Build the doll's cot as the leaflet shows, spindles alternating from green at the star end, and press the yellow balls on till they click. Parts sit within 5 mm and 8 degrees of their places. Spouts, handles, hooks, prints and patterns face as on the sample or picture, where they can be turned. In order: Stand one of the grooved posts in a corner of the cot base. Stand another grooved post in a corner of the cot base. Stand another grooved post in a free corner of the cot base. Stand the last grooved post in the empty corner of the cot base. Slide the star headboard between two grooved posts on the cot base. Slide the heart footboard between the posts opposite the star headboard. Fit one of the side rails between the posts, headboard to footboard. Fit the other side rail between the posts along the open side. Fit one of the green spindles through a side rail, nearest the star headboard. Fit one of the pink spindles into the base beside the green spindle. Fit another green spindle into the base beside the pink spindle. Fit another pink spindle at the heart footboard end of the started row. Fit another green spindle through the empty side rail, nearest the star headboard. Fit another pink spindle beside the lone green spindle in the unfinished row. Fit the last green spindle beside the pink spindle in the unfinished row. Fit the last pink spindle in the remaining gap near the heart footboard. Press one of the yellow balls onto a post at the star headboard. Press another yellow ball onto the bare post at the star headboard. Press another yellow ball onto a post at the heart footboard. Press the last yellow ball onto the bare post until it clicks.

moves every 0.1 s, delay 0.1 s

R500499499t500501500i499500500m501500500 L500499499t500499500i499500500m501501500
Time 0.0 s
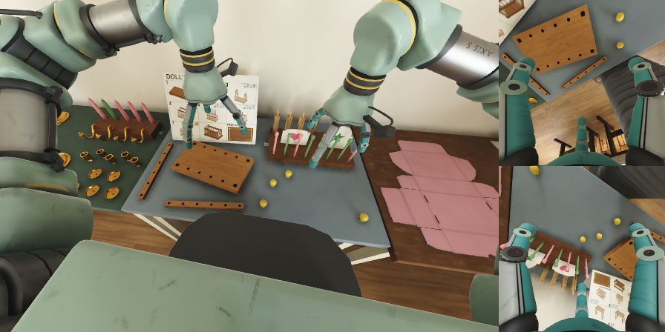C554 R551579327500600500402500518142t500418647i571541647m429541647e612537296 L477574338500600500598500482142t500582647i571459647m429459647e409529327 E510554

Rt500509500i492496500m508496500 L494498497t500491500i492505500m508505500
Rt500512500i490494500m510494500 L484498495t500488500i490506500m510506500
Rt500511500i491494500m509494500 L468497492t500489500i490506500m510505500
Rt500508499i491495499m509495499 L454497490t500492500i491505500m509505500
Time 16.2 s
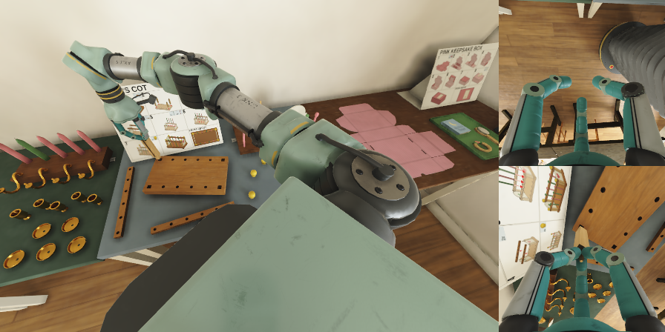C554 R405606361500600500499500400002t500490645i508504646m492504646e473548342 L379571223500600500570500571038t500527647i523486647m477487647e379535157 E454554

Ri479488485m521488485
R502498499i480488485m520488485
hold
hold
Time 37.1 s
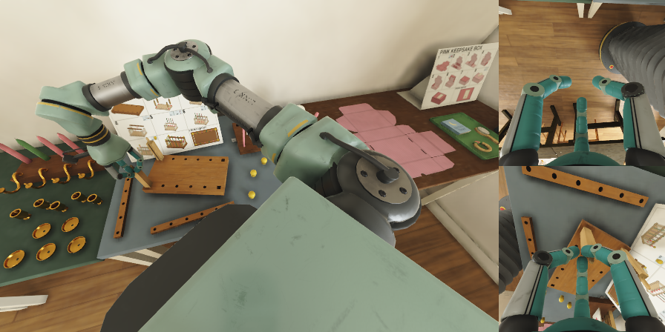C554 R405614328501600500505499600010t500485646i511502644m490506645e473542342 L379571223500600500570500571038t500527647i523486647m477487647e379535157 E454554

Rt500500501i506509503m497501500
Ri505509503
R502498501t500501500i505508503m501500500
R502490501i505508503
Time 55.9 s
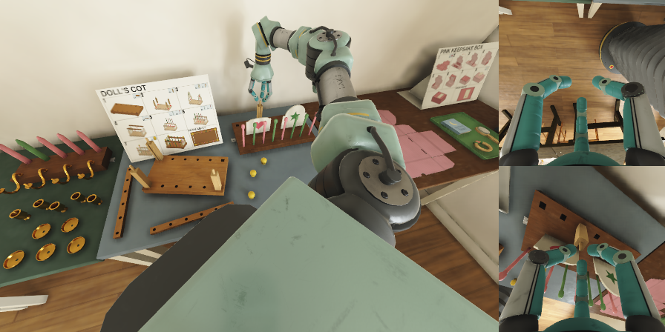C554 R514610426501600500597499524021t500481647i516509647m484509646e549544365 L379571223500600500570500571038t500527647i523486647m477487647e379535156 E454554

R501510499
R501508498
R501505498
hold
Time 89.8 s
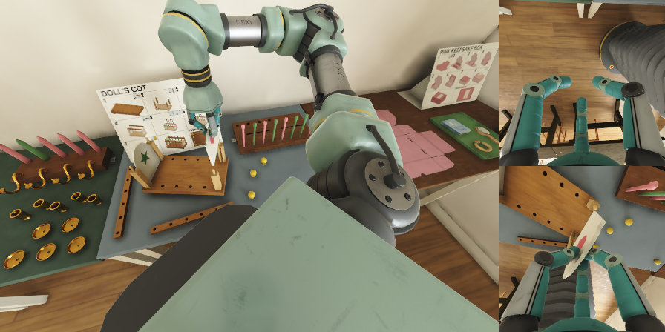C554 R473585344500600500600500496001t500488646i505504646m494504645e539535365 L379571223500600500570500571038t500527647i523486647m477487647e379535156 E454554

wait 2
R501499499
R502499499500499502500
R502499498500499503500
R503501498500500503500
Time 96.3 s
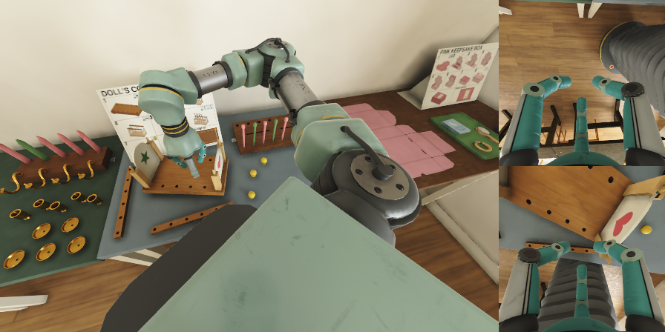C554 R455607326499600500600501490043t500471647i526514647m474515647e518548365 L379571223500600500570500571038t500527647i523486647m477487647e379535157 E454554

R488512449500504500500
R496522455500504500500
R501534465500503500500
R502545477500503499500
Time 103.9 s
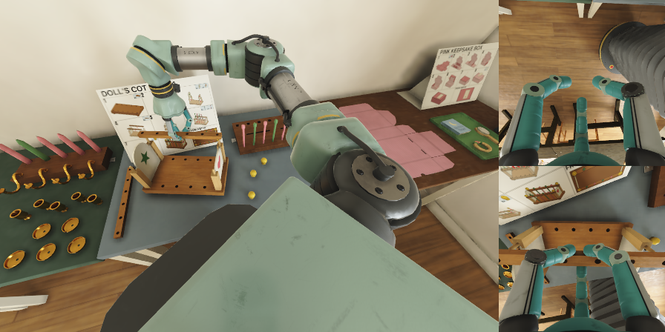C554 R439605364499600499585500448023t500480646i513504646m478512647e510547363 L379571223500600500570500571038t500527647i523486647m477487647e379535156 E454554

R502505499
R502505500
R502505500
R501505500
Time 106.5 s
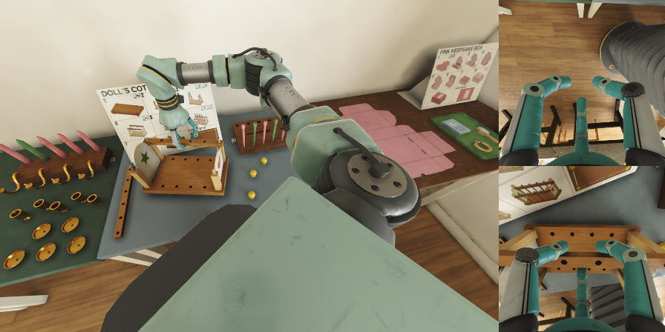C554 R439614364499600499585500448047t500469646i527516647m473516647e510553363 L379571223500600500570500571038t500527647i523486647m477487647e379535156 E454554

R503480499
R512472498
R523469497t500504500i497498500m504498500
R538468495t500503499i497498499m504498499
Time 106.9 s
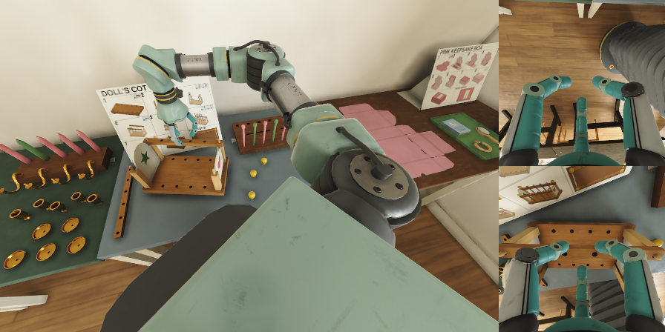C554 R441607363499600499585500448047t500468647i527516646m473516647e512550363 L379571223500600500570500571038t500527647i523486647m477487647e379535156 E454554

R549468493t500504499i495497498m506496498
R556469493t500501500i499499500m501499500
R558469493t500503499i496498499m504497499
R558470492500500499500t500501501i500500501m499500501
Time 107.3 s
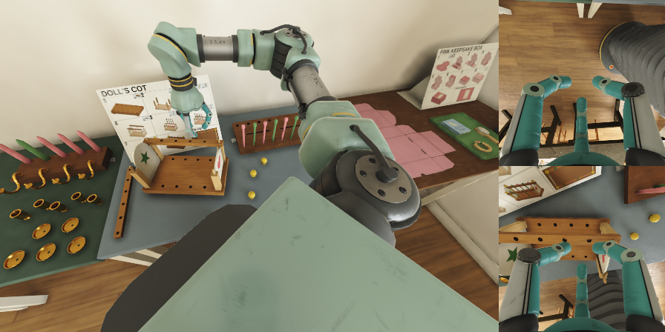C554 R458596361498600499585501448038t500472646i524514646m477513646e526543366 L379571223500600500570500571038t500527647i523486647m477487647e379535156 E454554

R558471492t500501500i498499500m502499500
R558472492t500499501i501500501m498501501
R558472492
R558471492500500499500
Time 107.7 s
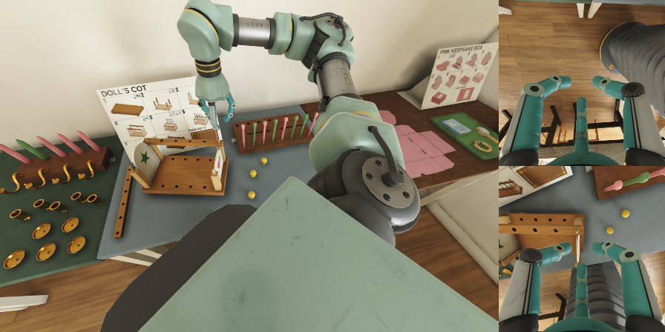C554 R478586358499600500585501448037t500473646i523513646m478513646e546538365 L379571223500600500570500571038t500527647i523486647m477487647e379535156 E454554

R558471492
R556472492
R552475492
R541480494
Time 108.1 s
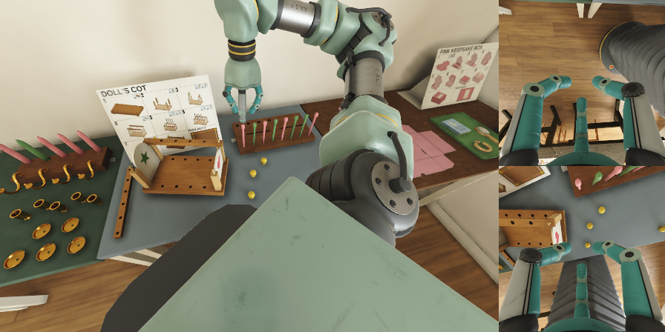C554 R499576356499600500585501448038t500473647i523513646m477513647e565536360 L379571223500600500570500571038t500527647i523486647m477487647e379535156 E454554

R529485496
R515492497
R506496498
R501499499
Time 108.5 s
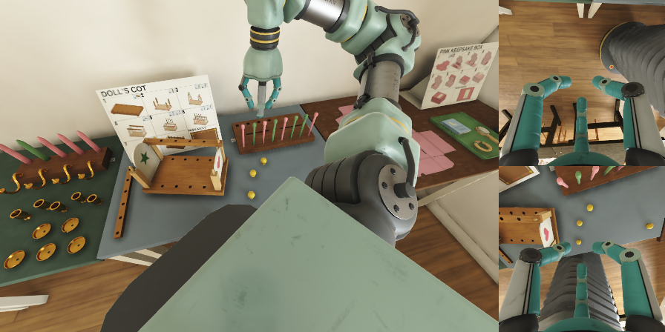C554 R508572354499600500585501448038t500473647i523513646m477513647e575536356 L379571223500600500570500571038t500527647i523486647m477487647e378535157 E454554

hold
hold
B500501499
B503507489
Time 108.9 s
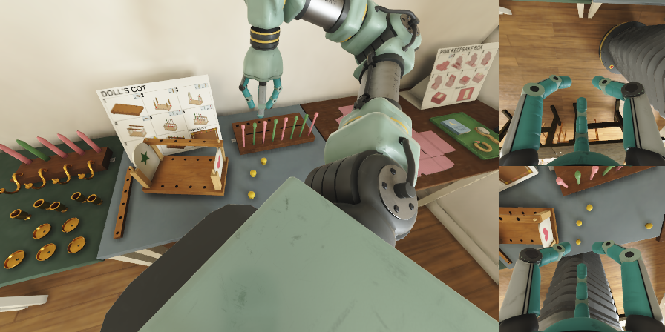C554 R508572354500600500585500448038t500473647i523513646m477513647e575536356 L379571223500600500570500571038t500527647i523486647m477487647e379535157 E454554

B509517472
B516529453
B520535443
B519536443
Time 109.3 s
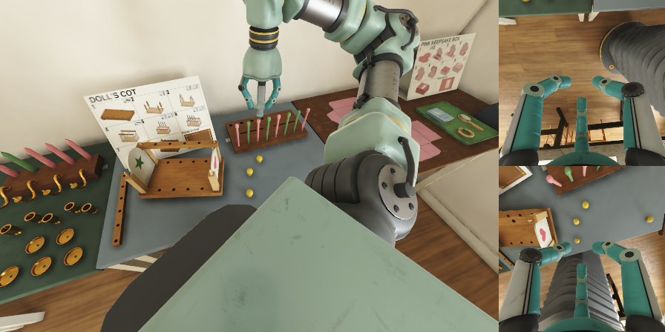C554 R507572354499600500585500448038t500473647i523513646m477513647e571535358 L378570223499600500570501571038t500527647i523486647m477487647e380535154 E454554

B516530453
B510519471
hold
hold
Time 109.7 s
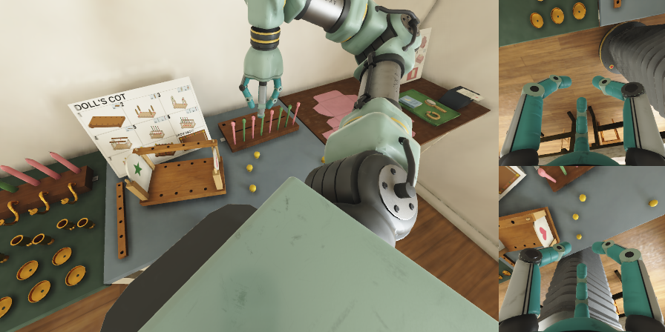C554 R509571355501600500585500448038t500473647i523513646m477513647e578536357 L380572223501600500570499571038t500527647i523486647m477487647e382535158 E454554

hold
hold
hold
hold
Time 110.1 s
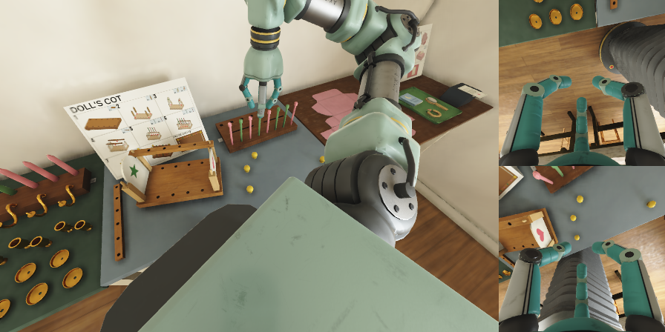C554 R508572354499600500585500448038t500473647i523513646m477513647e574536355 L379570223500600500570500571038t500527647i523486647m477487647e377535156 E454554

hold
hold
hold
hold
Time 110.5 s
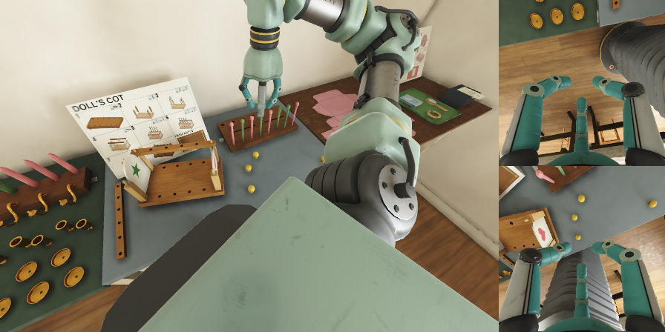C554 R508572354500600500585500448038t500473647i523513646m477513647e575536356 L379571223500600500570500571038t500527647i523486647m477487647e379535157 E454554

hold
L503504507
L507511517500501500500t500502500i503499500m497499500
L513519531500503500500
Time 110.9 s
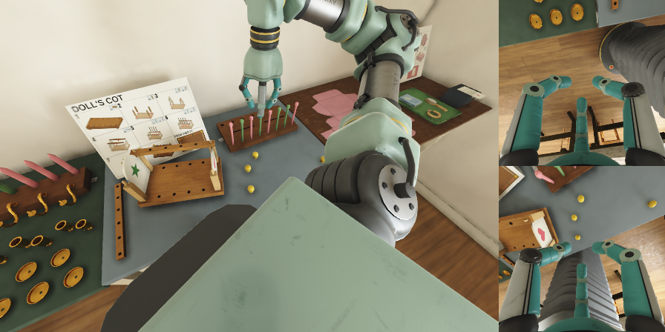C554 R508572354500600500585500448038t500473647i523513646m477513647e575536356 L379572224500600500570500571038t500527647i523486647m477486647e378535157 E454554

L516525542500505500500t500502500
L518529549500506500500
L517531552501506500500
L516532553501506500500
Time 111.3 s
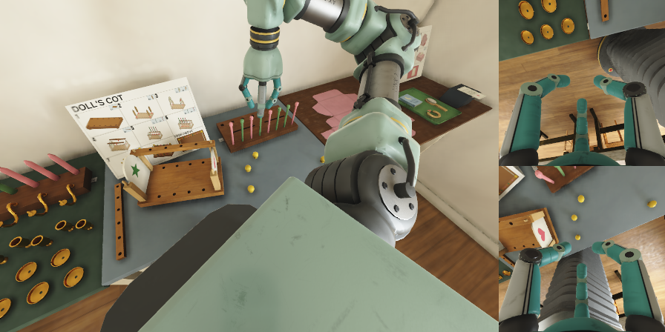C554 R508572354500600500585500448038t500473647i523513646m477513647e575536356 L385581240500600499574501567043t500529647i526485647m474486647e373535170 E454554

L513533553501507500500
L510533553501507500500
L507533553501507500500
L503532553501506500500
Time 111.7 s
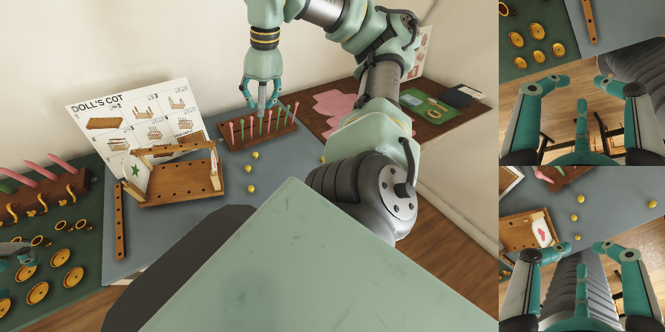C554 R508572354500600500585500448038t500473647i523513646m477513647e575536356 L389594259500600499580500560043t500529647i526485647m474485647e368540190 E454554

L499532553501506500500
L493532553501506500500
L488533552501507501500
L484535550501507501500
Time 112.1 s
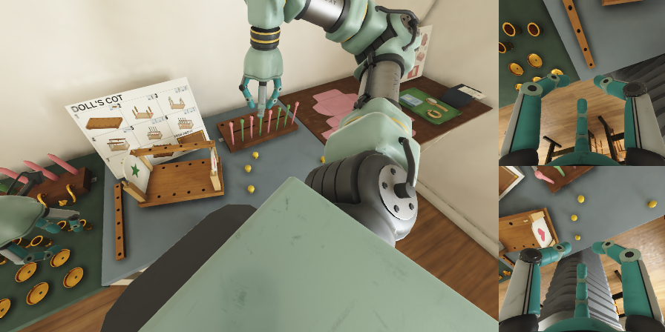C554 R508572354500600500585500448038t500473647i523513646m477513647e575536355 L388606279501600499584500554043t500529647i526485647m474485647e368546209 E454554

L483537547501507501500
L484542541501506500500
L487545534501506500500
L491543523501505500500
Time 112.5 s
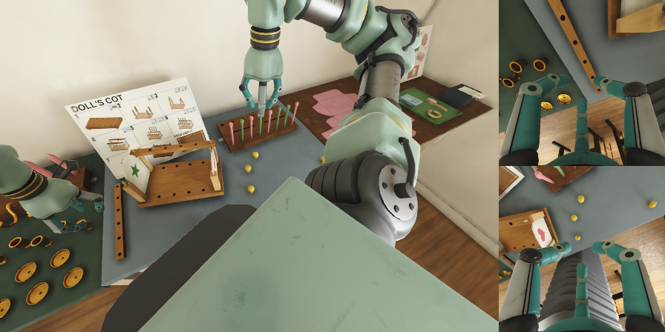C554 R508572354500600500585500448038t500473647i523513646m477513647e575536355 L383620296500600500588500547043t500529647i526485647m474485647e372553225 E454554

L494537513501504501500
L497528505
L499521501
L500512499
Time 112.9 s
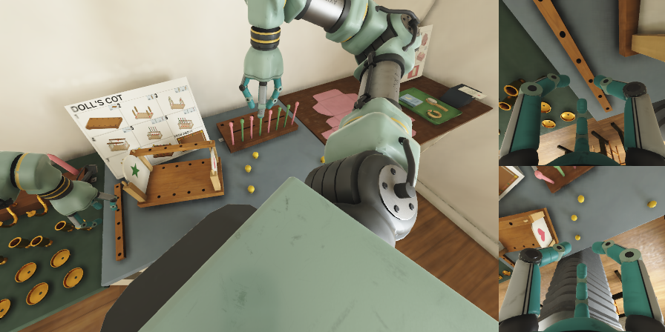C555 R508572354500600500585500448038t500473647i523513646m477513647e575536355 L381634301500600500590500543043t500529647i526485647m474485647e375561231 E454554

hold
hold
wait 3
L499498498
L498498497
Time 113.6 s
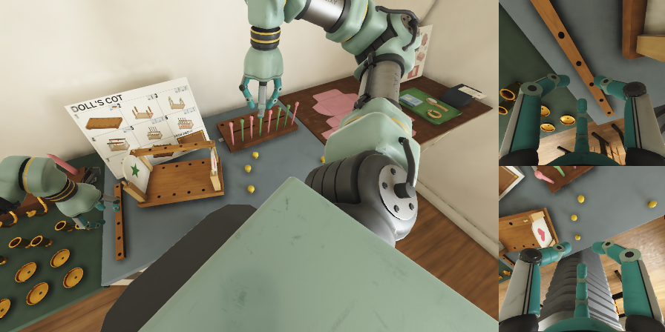C554 R508572354500600500585500448038t500473647i523513646m477513647e575536355 L381636301500600500590500543043t500529647i526485647m474485647e375563232 E454554

hold
L499499498
hold
hold
L502505500
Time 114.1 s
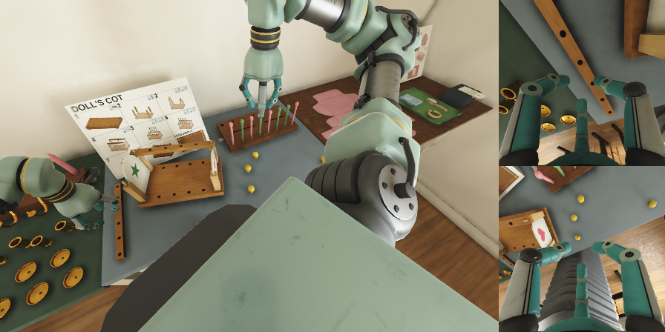C554 R508572354500600500585500448038t500473647i523513646m477513647e575536355 L380636301500600500590500543043t500529647i526485647m474485647e375563231 E454554

L503512500
L503519500
L502522499
L501520499500500499500
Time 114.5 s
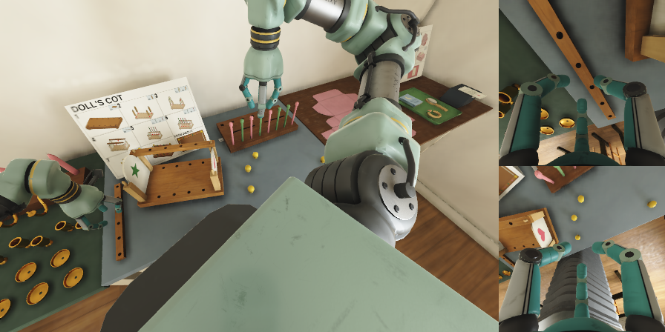C554 R508572354500600500585500448038t500473647i523513646m477513647e575536355 L381640301500600500590500543043t500529647i526485647m474485647e376566232 E454554

L501518498
L500513499500500500500
L501511498
hold
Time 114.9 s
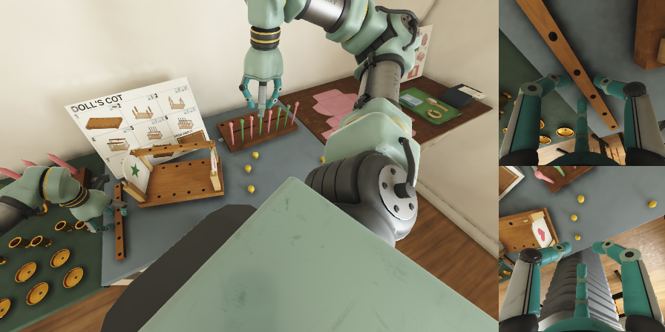C554 R508572354500600500585500448038t500473647i523513646m477513647e575536355 L381647301501600500590500543043t500529647i526485647m474485647e377570233 E454554

hold
L500499499
Lt500495500i496502500m504502500
hold
Lt500495500i496502500m504502500
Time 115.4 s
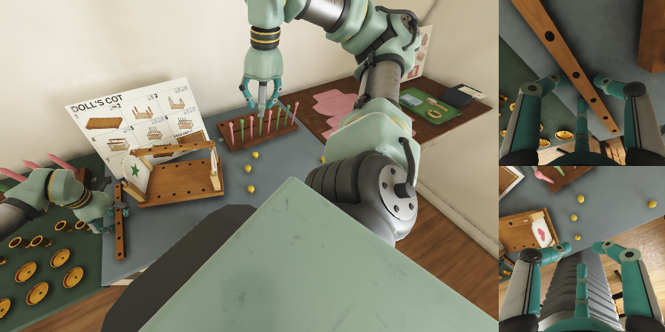C554 R508572354500600500585500448038t500473647i523513646m477513647e575536355 L381649301500600500590500543042t500529647i525486646m475486647e377571233 E454554

Lt500495500i496502500m504502500
Lt500495500i496502500m504502500
Lt500499500i496502500m504502500
Li496503500m500501500
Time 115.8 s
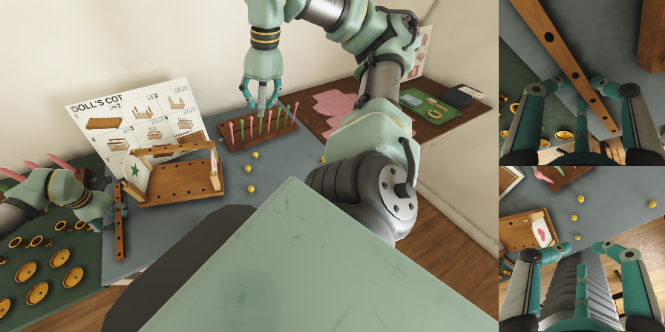C554 R508572354500600500585500448038t500473647i523513646m477513647e575536355 L381649301500600500590500543032t500524647i521488647m479488647e377571233 E454554

Li496503500m499500500
Li495504500
hold
Li495504499
Lt500499499i494504499
Lt500495498i495504497m505503498
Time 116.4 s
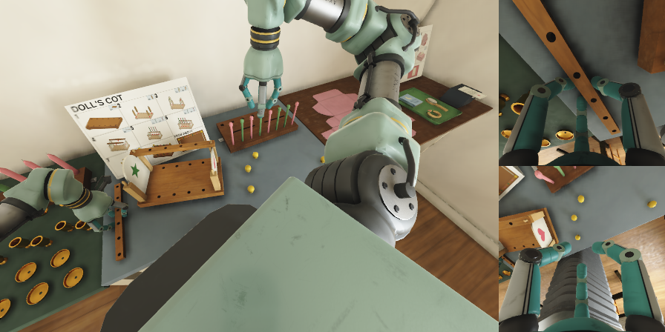C554 R508572354500600500585500448038t500473647i523513646m477513647e575536355 L381648301500600500590500543029t500525647i516490648m479488647e377571233 E454554

Lt500493497i495504497m506504497
L500495498
L500486499t500494498i498504498m502502499
L500474499500496500500i499505499
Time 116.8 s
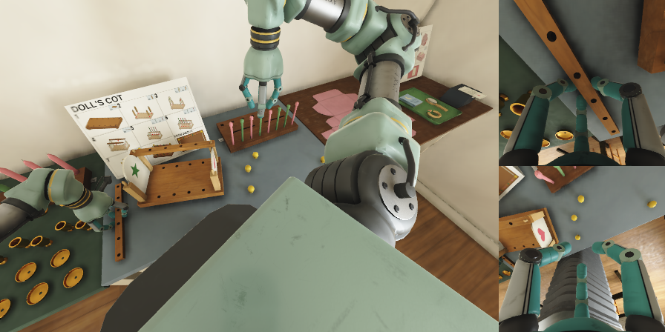C554 R508572354500600500585500448038t500473647i523513646m477513647e575536355 L381649301500600500590500543024t500524647i513490646m483489645e377571233 E454554

L502465500500490500500e497486499
L503460499500484499500
L505459500501480499500
L507459500501479499500i499506498m500503500
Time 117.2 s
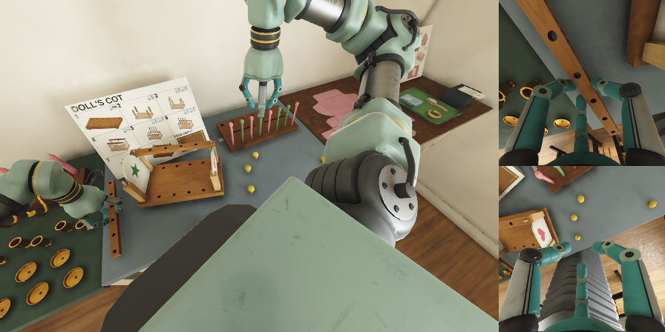C554 R508572354500600500585500448038t500473647i523513646m477513647e575536355 L382638301500600500585500552024t500524647i513490646m484489645e376566232 E454554

L509460501501478500500
L512461502500479500500
L515463503500478500500
L519464504500479499500
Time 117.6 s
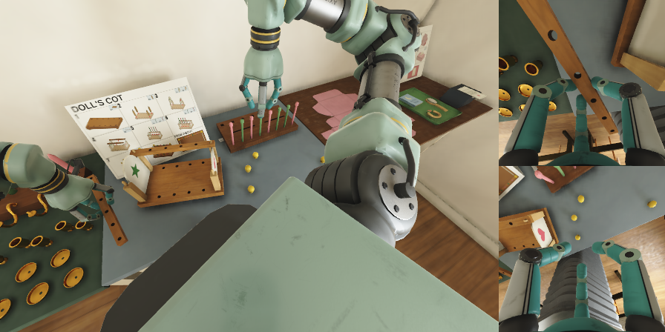C554 R508572354500600500585500448038t500473647i523513646m477513647e575536355 L384624302500600501568499573024t500524647i513491646m484489646e375559232 E454554

L521466504500478499500
L524468505500479499500i499505499m499504500
L527471505501478500500
L530474506501479500500
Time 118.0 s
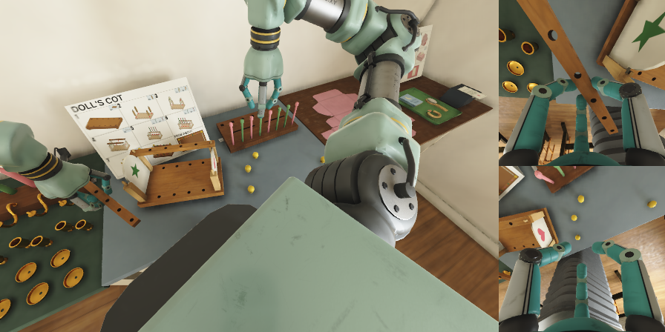C554 R508572354500600500585500448038t500473647i523513646m477513647e575536355 L392612304501600501546498589024t500524647i513491646m483490646e375554234 E454554

L531477506501478500500
L532479507500478499500
L533481507500478500500
L535481508500479500500
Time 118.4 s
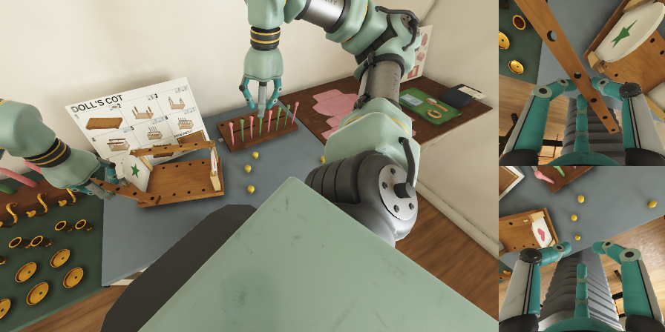C554 R508572354500600500585500448038t500473647i523513646m477513647e575536355 L402604307501600502520498598024t500525647i513491646m483490646e378551239 E454554

L535482508501479500500e513501523
L535485508501480500500
L534489507501483500500
L527496505500488500500
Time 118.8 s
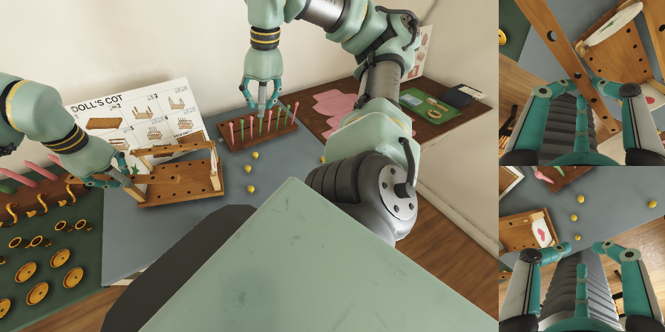C555 R508572354500600500585500448038t500473647i523513646m477513647e575536355 L415597310500600503494497600024t500525647i513491646m483490646e382550247 E454554

L516505502
L506510500
hold
hold
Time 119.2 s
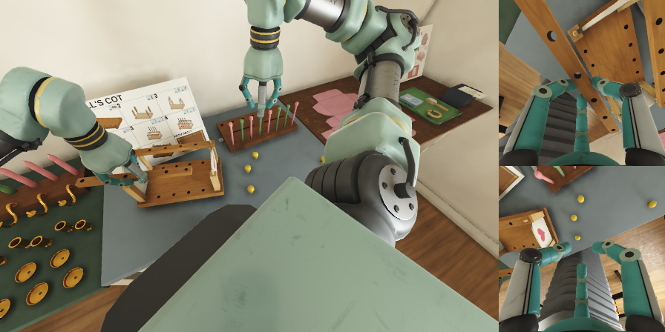C555 R508572354500600500585500448038t500473647i523513646m477513647e574535355 L422598312499600503483497599024t500525647i513491646m483490646e385552252 E454554

L500499498
hold
hold
L507499502
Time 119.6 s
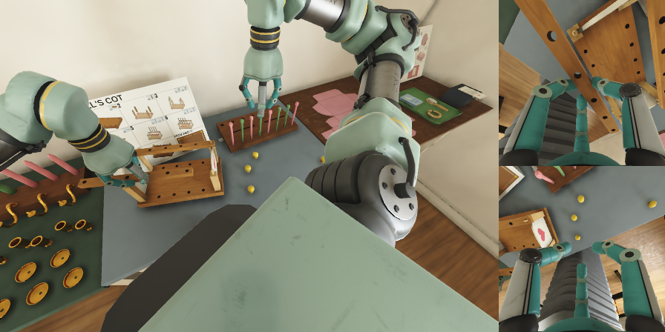C555 R508572354500600500585500448038t500473647i523513646m477513647e575535355 L422599312499600503484497599024t500525647i513491646m483490646e385552252 E454554

L514500506500500499500
L521501510
L524502512500499499500
L526502512500499499500
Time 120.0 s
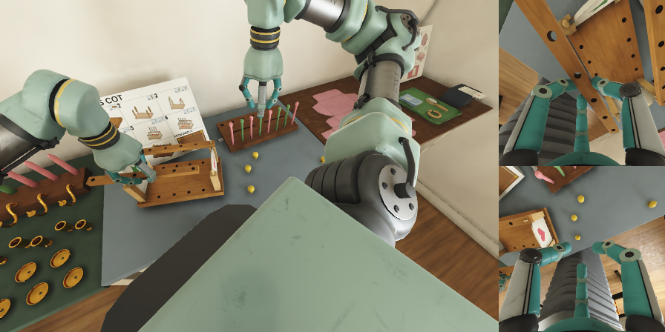C554 R508572354500600500585500448038t500473647i523513646m477513647e575535355 L427600315500600502484498599024t500525647i513491646m483490646e388553255 E454554

L525502512
L520505509500500499500
L514507506500500499500
L507506502
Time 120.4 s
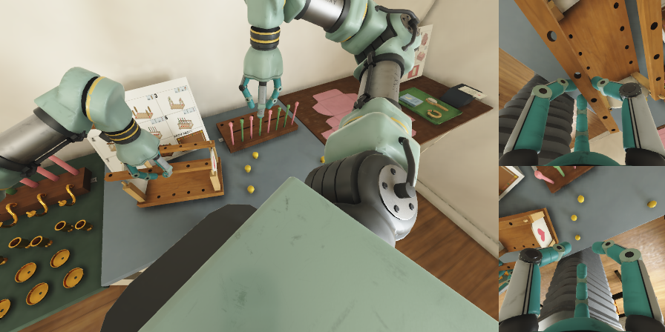C555 R508572354500600500585500448038t500473647i523513646m477513647e574535355 L436602319501600502483498599024t500525647i513491646m483490646e393554261 E454554

L503502500
hold
hold
hold
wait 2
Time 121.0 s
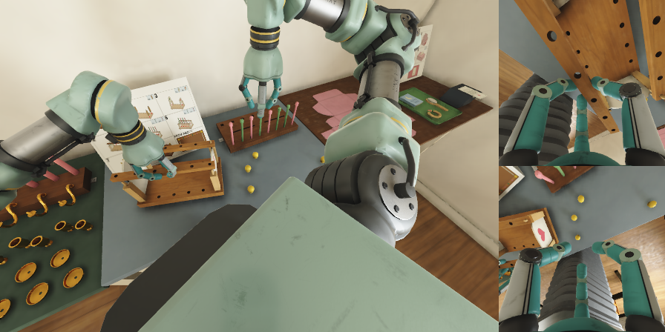C555 R508572354500600500585500448038t500473647i523513646m477513647e574535355 L437603320502600502483498598024t500525647i513491646m483490646e395555262 E454554

L499500498
L499502498
L500504498
L500505499
L500505499
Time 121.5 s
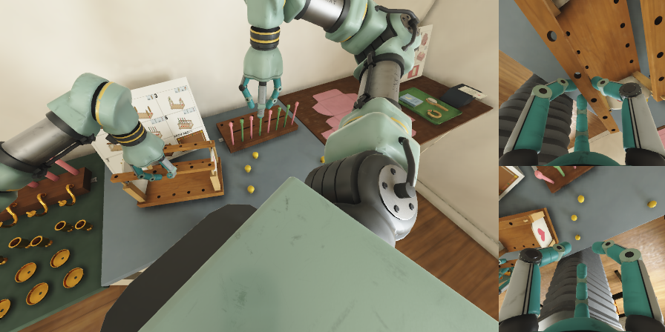C555 R508572354500600500585500448038t500473647i523513646m477513647e575535355 L437604319502600502483498598024t500525647i513491646m483490646e394556262 E454554

L500505499
L500505498
L500505498
L500505498
